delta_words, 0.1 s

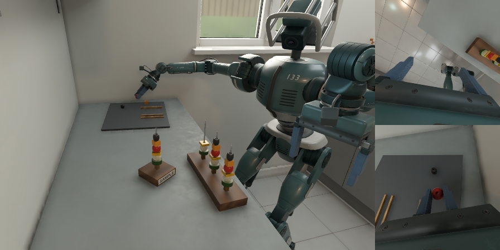R -273 437 1320, -63 70 -34, -47 0 88, 27. L 285 276 417, 0 100 0, -59 0 80, 110. Base. Camera 508, 1 42 91, 100 -3 0

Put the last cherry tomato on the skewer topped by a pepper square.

R right 20 up 46 near 30 tipaway 0 close 1 L right 0 B500500500
